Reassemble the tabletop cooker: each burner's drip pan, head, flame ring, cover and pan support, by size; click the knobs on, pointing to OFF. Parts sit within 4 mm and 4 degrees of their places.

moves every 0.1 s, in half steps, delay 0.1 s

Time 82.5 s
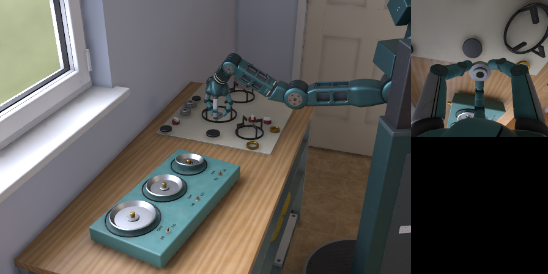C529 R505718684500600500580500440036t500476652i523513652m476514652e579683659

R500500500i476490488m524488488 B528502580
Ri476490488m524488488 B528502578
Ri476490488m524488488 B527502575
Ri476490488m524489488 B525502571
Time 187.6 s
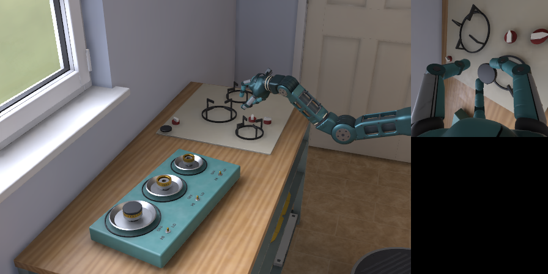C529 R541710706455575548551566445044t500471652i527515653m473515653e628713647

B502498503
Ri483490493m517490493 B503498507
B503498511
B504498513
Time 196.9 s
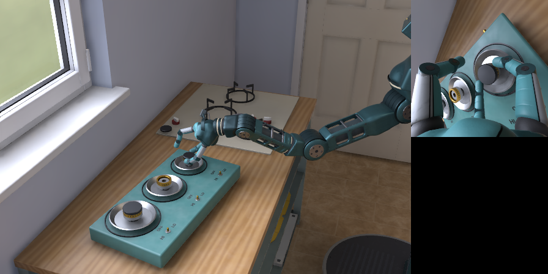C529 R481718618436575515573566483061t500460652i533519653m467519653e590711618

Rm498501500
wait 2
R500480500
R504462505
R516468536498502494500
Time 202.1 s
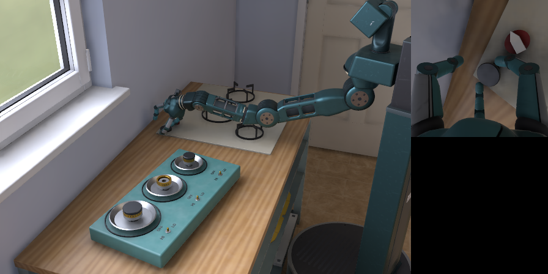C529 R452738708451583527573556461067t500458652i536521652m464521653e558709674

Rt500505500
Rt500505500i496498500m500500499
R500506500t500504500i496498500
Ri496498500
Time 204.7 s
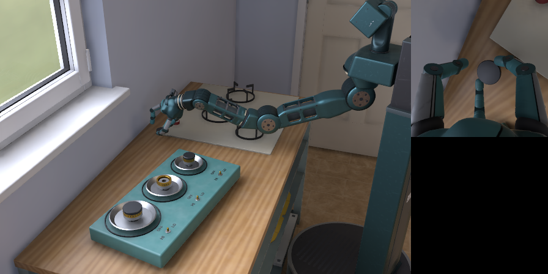C529 R450727680447583519578556472053t500468652i535520654m473516652e557710660

R495482400500484500500i483490495m509495497
R496482399500484500500i483490494
R499480400500486500500i482490494
R505480400499486498500i482490493
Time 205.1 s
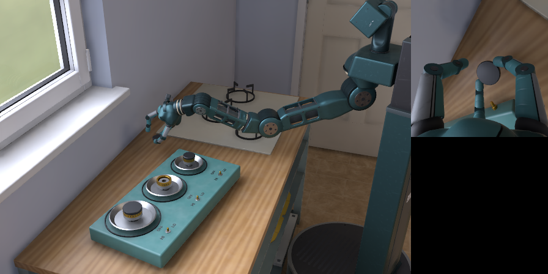C529 R449723657445583513581556481053t500468652i532519653m470517653e557708650

R509480400497484500500i482490494m512493496
R514482399498484501500
R518484401500484500500i483490494m514492495
R522482403500484500500i483490494m515491495
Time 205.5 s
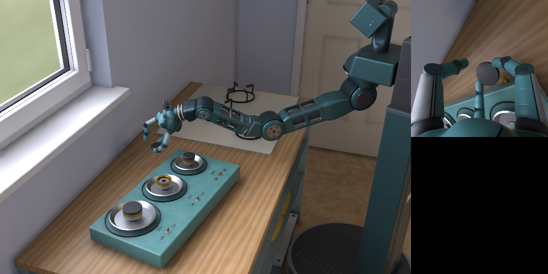C529 R451719634444583506582556490052t500468652i530517652m468518653e558706640

R527482404500484500500i483490494
R530482405500486500500m517490494
R527482404500486500500i482490494
R527480404500484500500m518490494
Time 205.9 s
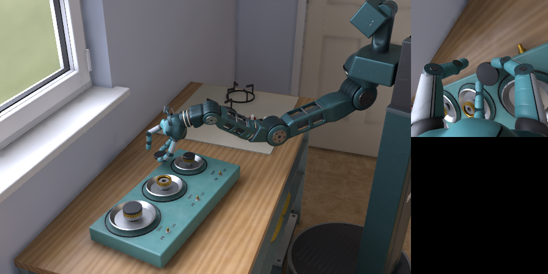C529 R457716613444583500583556500052t500468652i530517652m468518653e561706631

R530482405500484500500m519489493
R528482406500484500500i482489493
R525482411499486498500m520489492
R520486432499490498500i481489493m520488492
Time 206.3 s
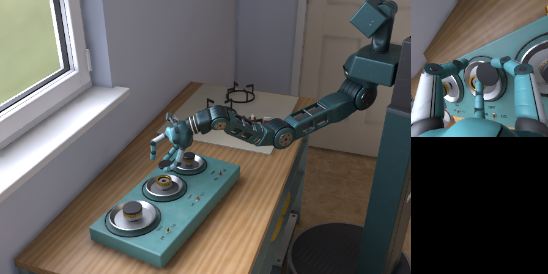C529 R463712591444583494582556510052t500468652i530517653m468518653e563702622

R515490455500492500500m521488492
R508494477m521488492
Ri480489492m522487491
hold
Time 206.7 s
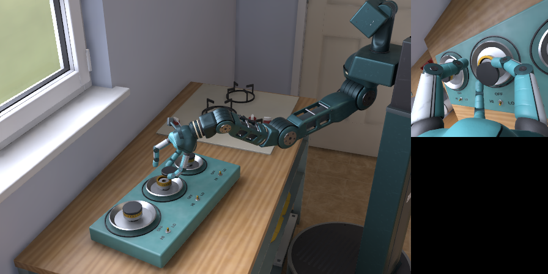C529 R465710582445583491582556514052t500468652i530517653m469518653e564700619

Ri480488492m523487491
R500500500i479488492
R494504499m524486491
R487510499m524486490
R480516500
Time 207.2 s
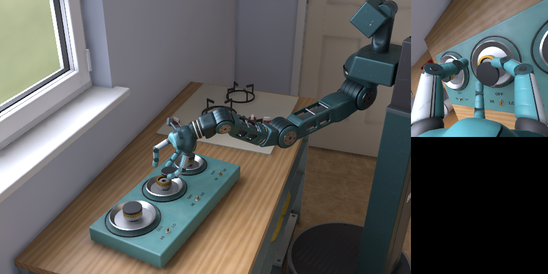C529 R464711582445583491582556514052t500468652i530517653m469518653e564698619

R477516499i478487491m525486489
R486512501
R496510501m525485489
R500508500i477487490m526485489
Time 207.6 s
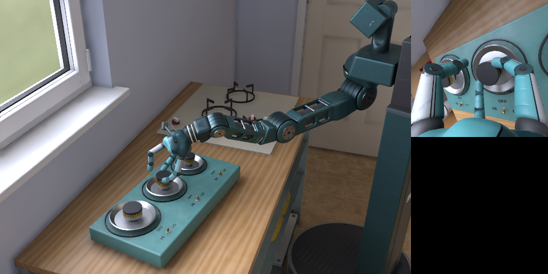C529 R460715582445583491582556514052t500468652i530517653m469518653e563695619

R500506500
R500508500i476486490m527485489
R503510500m527484488
R503508500
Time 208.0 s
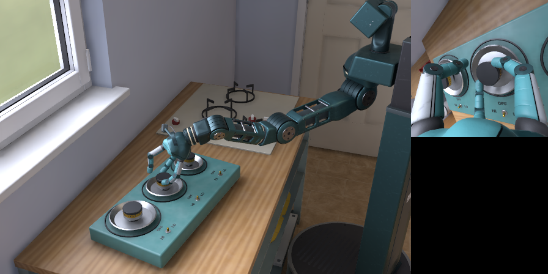C529 R460717582445583491582556514052t500468652i530517653m470518653e563696619

Ri475486489
Rm528484488
hold
Rm529483487
Ri474485489
Rt500493500i480488490m523487489
Rt500488500i486492492m518490491
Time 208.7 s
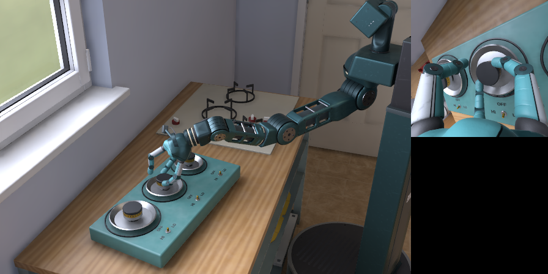C529 R461717582445583491582556514053t500466652i530517653m470517653e563696619

Ri487493492m516491491
Ri488493494m514492493
Ri489494495m512493494
Ri490494496m511494495
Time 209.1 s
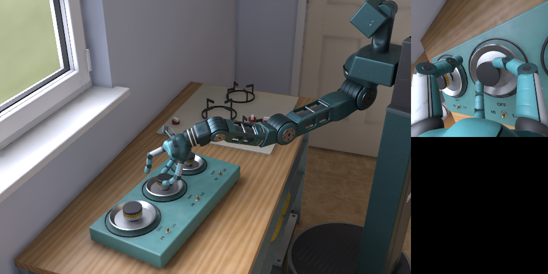C529 R460718582445583491582556514060t500456652i532518650m470517650e563696619

Ri491495497m509495496
Ri493496498m507496497
Ri494497499m506497499
Ri495497499m505497499
Ri497498500m503498500
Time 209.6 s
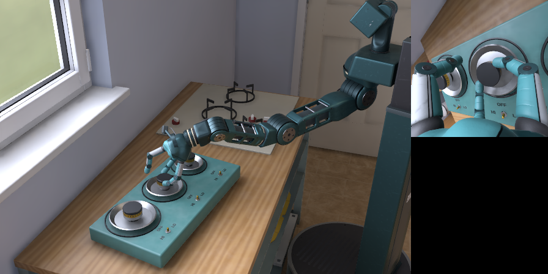C529 R460718582445583491582556514061t500456652i532518650m469518650e563696619

Ri498499500m502499500
Ri499500501m501499501
Ri501500501m500500501
Ri502501501m499501500
Ri502501501m498501500
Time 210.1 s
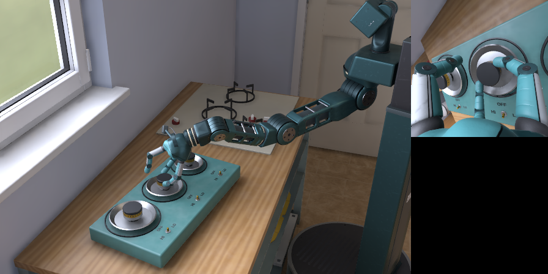C529 R461718582445583491582556514065t500456652i534519652m467519652e563696619

Ri503502501m497502501
Ri504503501m496503501
Ri504502500m495503500
Rm496502500
hold
